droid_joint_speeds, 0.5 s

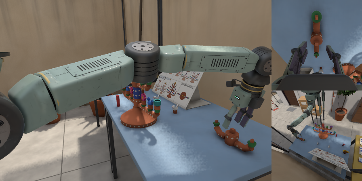R joints -25 100 106 48 88 91 -111, 911 102 91, 0 30 -96, -100 -1 0, 61. Torso joints 615. Base. Camera 386 -325 408, 31 91 -29, 94 -34 -5

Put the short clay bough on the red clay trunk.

[0.01, -0.14, 0.06, 0.00, 0.06, -0.13, -0.04, 0.49, 0.000, 0.000, 0.000, 0.000]
